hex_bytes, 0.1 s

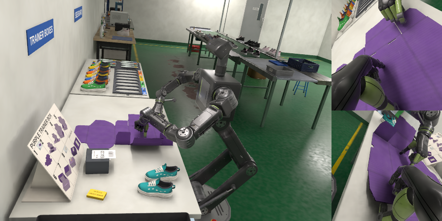R 42 836 1741, -2 98 -20, -14 -20 -97, 28, tips 16 17 106, 16 77 107, 6 43 74, -10 40 66, -21 39 60. L -48 827 1532, 0 100 1, 27 1 -96, 72, tips 15 13 123, 15 -104 124, 6 -43 74, -10 -41 66, -21 -39 60. Base. Camera 839, 5 39 92, 99 -12 0

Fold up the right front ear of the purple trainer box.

81083A7A8800800800B5E80080080080080080080080080080080080080080080080080080080080080066D800800800800800800800800800800800800800800800800800800
